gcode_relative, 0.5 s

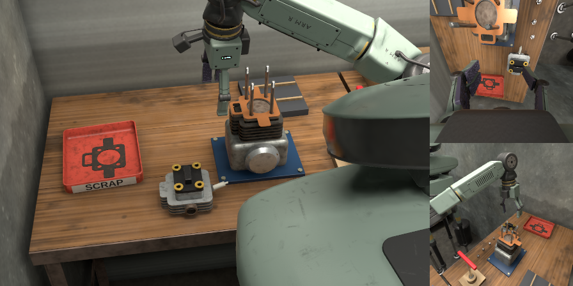R 678 73 235, 15 3 -99, -99 8 -15, 83. Base. Camera -133 288 846, 73 -19 -66, -26 -97 -2

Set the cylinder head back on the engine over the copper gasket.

G91 G1 X-22.3 Y42.7 Z-60.7 A-3.7 B5.2 C46.9 S83.5
